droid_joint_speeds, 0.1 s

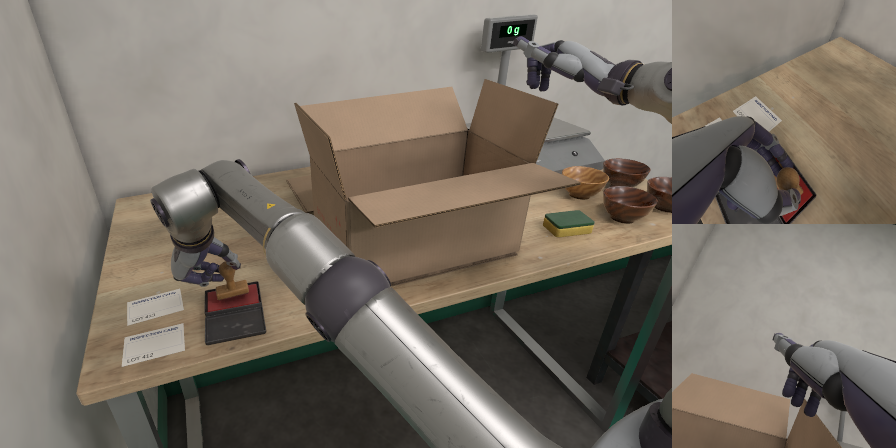R joints 2 -20 132 -157 25 160, 459 -291 1254, 80 6 -60, 57 -40 72, 0, tips 71 105 88, 24 55 108, 5 56 113, -12 51 107. L joints -5 59 29 -11 67 61, 741 208 968, 4 -66 -75, -66 -58 47, 24, tips 17 -31 136, 24 -71 138, 5 -72 137, -11 -28 71. Camera 75 493 1462, 66 -56 -51, -67 -75 -4

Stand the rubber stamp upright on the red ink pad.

[0.00, 0.00, 0.00, 0.01, 0.00, -0.01, 1.00, 0.000, 0.000, 0.000, 0.000, 0.000, 0.000, 0.000, 0.000, 0.000, 0.000, 0.000, 0.000, 0.01, -0.04, 0.17, 0.00, -0.13, 0.01, 0.91, 0.000, 0.000, 0.000, 0.000, 0.000, 0.000, 0.000, 0.000, 0.000, 0.000, 0.000, 0.000]
